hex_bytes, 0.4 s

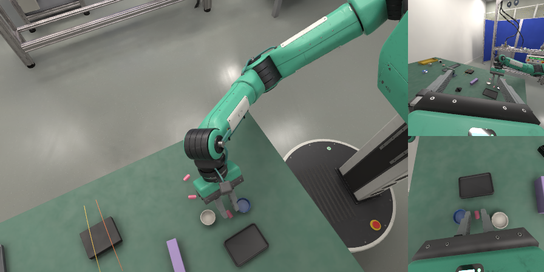R 61 726 190, 31 82 -49, -84 0 -54, 24. L 255 465 -106, -85 7 52, 52 18 83, 110. Camera 1609, -1 87 49, 100 1 0

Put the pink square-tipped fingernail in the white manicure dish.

7E47FA842800800800D30800800800800800800000
